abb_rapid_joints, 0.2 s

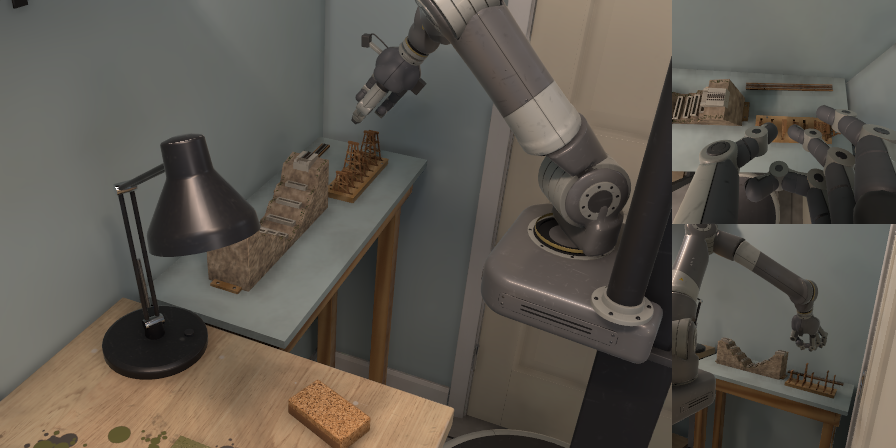R joints -40 38 -87 120 62 70 -23, 586 -200 1055, 56 3 -83, 10 -99 3, 13, tips 0 -21 176, 30 51 178, 0 15 179, -30 -25 119. Torso joints 736. Base. Camera -121 1131 1686, 43 -74 -52, -86 -51 3
MoveAbsJ [-39.5,38.3,-87.2,120.5,62.0,69.9,-22.5], vmax, fine, tool0;
g_MoveTo 12.9;
Set_thumb [0.0,-20.8,176.1];
Set_index [30.3,50.9,178.2];
Set_middle [0.0,15.3,178.7];
Set_ring [-30.3,-25.2,119.4];
Set_torso [736.4];
Set_base [0.0,0.0,0.0];

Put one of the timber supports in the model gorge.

MoveAbsJ [-35.7,41.2,-81.9,120.7,68.6,68.1,-25.3], vmax, fine, tool0;
g_MoveTo 12.3;
Set_thumb [0.0,-21.3,176.0];
Set_index [30.3,51.6,178.2];
Set_middle [0.0,15.0,178.6];
Set_ring [-30.3,-25.1,119.4];
Set_base [-0.2,0.0,0.0];
